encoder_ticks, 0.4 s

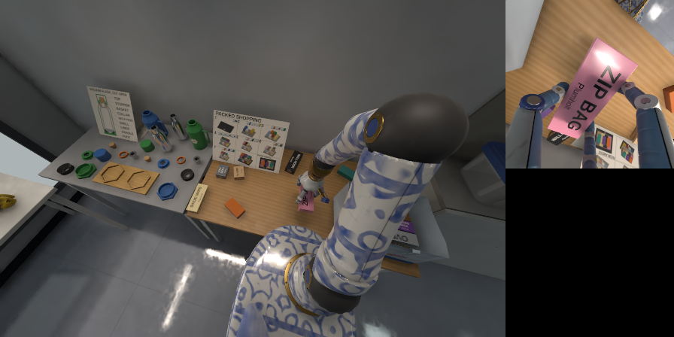R joints -5 22 -1 132 2 25 -91, 393 30 167, 0 1 -100, -6 100 1, 80, tips 0 -44 151, 43 25 152, -43 25 152. Torso joints 576. Base. Camera 9 169 848, 55 14 -83, 26 -97 0
1988,2299,2041,3554,2074,2337,1013,80,0,-44,151,43,25,152,-43,25,152,576,0,0,2048

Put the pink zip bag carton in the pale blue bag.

2136,2236,2022,3511,2069,2447,868,65,0,-35,151,40,19,152,-40,18,152,576,0,0,2048
